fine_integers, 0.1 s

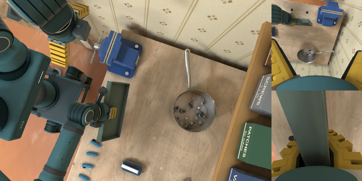R 512 60 1017, 35 17 -92, 93 8 37, 3. L 419 211 1446, 0 0 -100, 0 100 0, 87. Camera 618 101 1985, -3 7 -100, 94 34 -1
51240,6047,101740,19534,21972,5538,309,41910,21080,144575,9,31371,-43,8707

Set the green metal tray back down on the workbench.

49554,5943,98214,18020,22616,4542,0,41904,21066,144577,12,31369,-44,8720
